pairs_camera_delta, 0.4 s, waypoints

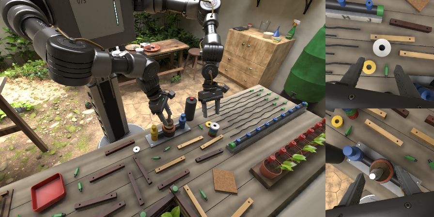R 23 45 714, 40 76 51, -28 64 -72, 62. L 244 25 748, 15 94 30, -94 23 -26, 60. Camera 627, 0 -74 -67

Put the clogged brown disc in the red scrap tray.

R: position x=+6 y=+12 z=+7 rotation rx=+0.1 ry=+0.1 rz=-0.1 grip=-5 | L: position x=+0 y=-2 z=+0 rotation rx=+0.3 ry=-0.1 rz=+0.1 grip=+1
